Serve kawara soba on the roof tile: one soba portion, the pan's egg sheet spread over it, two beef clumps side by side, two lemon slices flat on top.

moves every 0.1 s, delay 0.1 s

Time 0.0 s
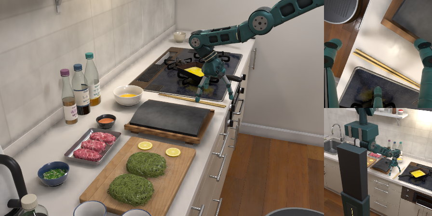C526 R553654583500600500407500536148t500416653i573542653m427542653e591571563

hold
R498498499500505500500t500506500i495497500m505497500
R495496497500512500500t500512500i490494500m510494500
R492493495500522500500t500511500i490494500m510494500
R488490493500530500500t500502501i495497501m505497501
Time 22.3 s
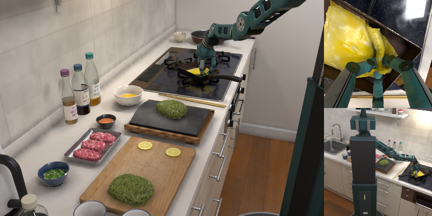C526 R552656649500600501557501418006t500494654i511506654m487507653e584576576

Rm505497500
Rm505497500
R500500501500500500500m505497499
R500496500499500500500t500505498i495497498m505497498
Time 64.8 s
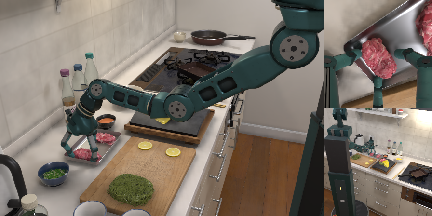C526 R434667489500600500598500520073t500455652i538522652m462522652e513609470

hold
Ri501500500
hold
Rt500504496i498499496m503499496
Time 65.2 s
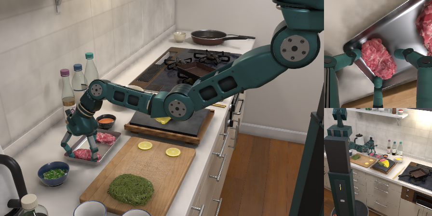C526 R434667489500600500598500520073t500455652i538522652m462522652e513609470

R500508499t500508491i493496489m508496489
R500510499t500512486i489494485m511494485
R500509500t500512489i489494489m510494489
R500508500t500506497i499499501m501499501
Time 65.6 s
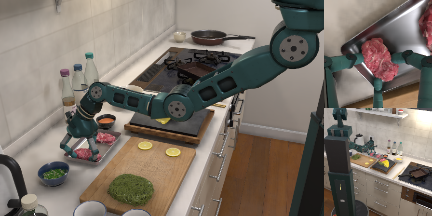C526 R434670489500600500598500520049t500467639i528516638m472516638e513609470

R500507500t500501501i497499502m502499502
R499506499
R500508499m503498500
Rt500502498i497498498m503498498
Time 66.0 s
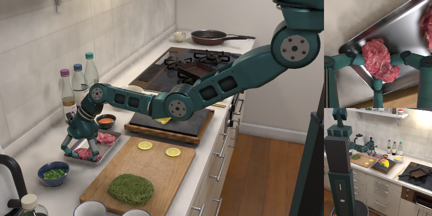C526 R434670490499600500598501520048t500468640i528516640m472516640e513609471

Ri497498498m503498498
Rt500502498i497498498
Rt500502498i496498496m503498496
Rt500504497i496497497m504498497
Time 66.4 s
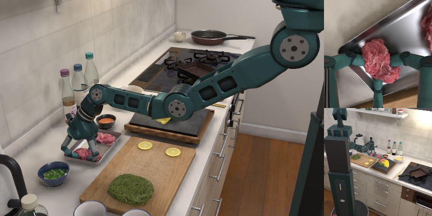C526 R434671490499600500598501520044t500469638i526515637m474515637e513609470

hold
Rt500505499i496497499m504498499
hold
Rt500502500
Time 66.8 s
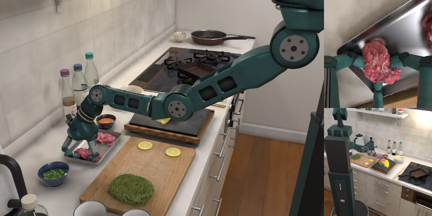C526 R434672489499600500598501520036t500474635i523513635m477513635e513609470

hold
Ri499499500m501499500
Rm500500501
Rt500500501i500500501
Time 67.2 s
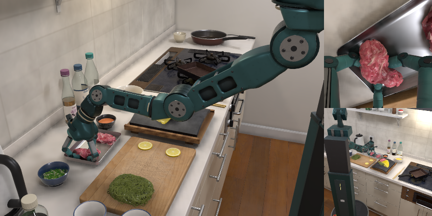C526 R434671489499600500598501520035t500474635i522513635m478513635e513609470

hold
Ri499499500m501499500
Rt500502499i497498499m503498499
hold
Rt500502500m502499500
Ri499499500
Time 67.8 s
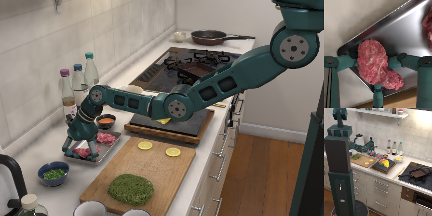C526 R434672489499600500598501520031t500476635i521512635m480512635e513609470

Rt500500501i499500501m500500501
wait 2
R500497500i500500501
R501492500
R500486500
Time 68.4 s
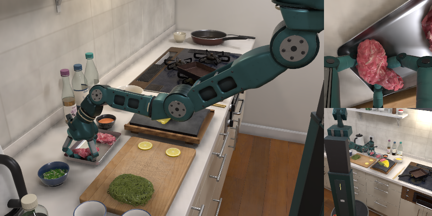C526 R434670489500600500598500520032t500476636i521512636m479512636e513610470

R500482500
R500474500
R500468500
R500470500
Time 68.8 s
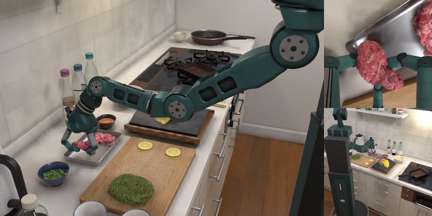C526 R434660489499600500598501520032t500476636i521512636m479512636e513609470

R500478500
R500488500
hold
hold
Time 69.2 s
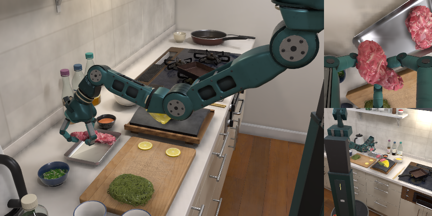C526 R434655489500600500598500520032t500476636i521512636m479512636e513608471

hold
R507493506500501500500
R515486513500502500500
R525479521500504499500
R531475526499505499500
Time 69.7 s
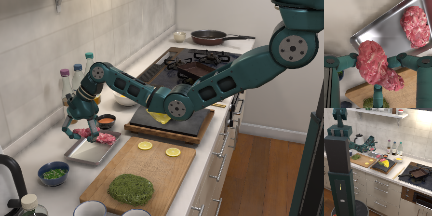C526 R438651493499600500598501518032t500476636i521512636m479512636e515611473

R536474530499506499500
R539476531500507499500
R540479532500507499500
R541482532500507499500
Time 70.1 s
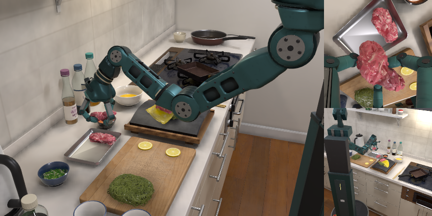C526 R452641505500600500600500509032t500476636i521512636m479512636e522615479

R542484533500507499500
R542485533500507499500
R542486534500507499500
R541487534500507500500
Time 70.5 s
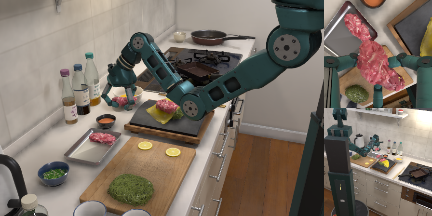C526 R470634518500600500600500499032t500476636i521512636m479512636e529617487

R542488534500507500500
R542489534500507499500
R543491533500507499500
R543493534500507499500
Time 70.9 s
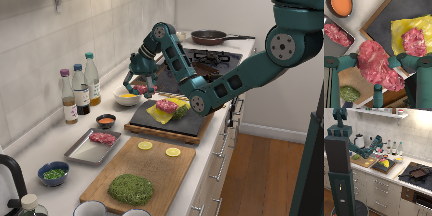C526 R487630532500600500599500489032t500476636i521512636m479512636e538617495

R543498534500507499500
R542501533500507500500
R538509529500506500500
R532518525500505499500
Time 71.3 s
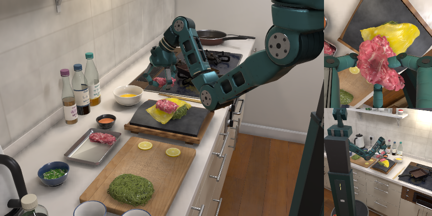C526 R504629546500600500598500479032t500476636i521512636m479512636e547617501

R520528516500504499500
R510534508
R503531502
R501523500
